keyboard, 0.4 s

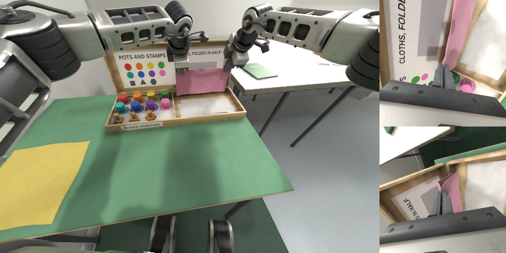R 162 232 567, -13 85 51, 12 52 -84, 2. L -35 230 537, -2 85 53, 12 53 -84, 3. Base. Head 4 47. Camera 386, 0 73 68, 100 0 0

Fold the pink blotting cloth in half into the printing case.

R> x1 L> x1
